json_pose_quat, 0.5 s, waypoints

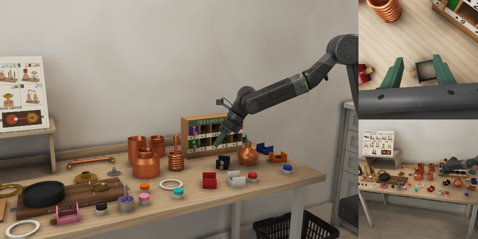R 477 486 116, 38 34 -86, 67 -74 0, 49. Base. Camera -592 1152 506, 89 -40 -23, -42 -91 0
{"arm": {"position": [0.477, 0.486, 0.116], "rotation": [0.093, -0.900, -0.347, -0.245], "gripper": 0.049}, "base": [0.000, 0.000, 0.000]}

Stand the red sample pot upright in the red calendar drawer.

{"arm": {"position": [0.380, 0.449, 0.092], "rotation": [0.177, -0.700, -0.666, -0.188], "gripper": 0.052}}
